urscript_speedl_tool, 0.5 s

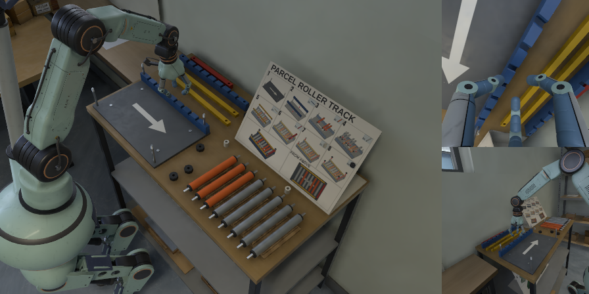R -166 1033 1198, 7 99 8, 75 -10 66, 44, tips 0 -30 147, 26 15 146, -26 15 146. Base. Camera 1108, 0 75 66, 100 0 0

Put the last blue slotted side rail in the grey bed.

speedl(in_tool([0.000, 0.250, 0.011, 0.01, 0.00, 0.00]), a=5)
rq_move(176)
set_thumb([0.000, 0.000, 0.000])
set_index([0.000, 0.000, 0.000])
set_middle([0.000, 0.000, 0.000])
set_base([0.000, 0.000, 0.000])
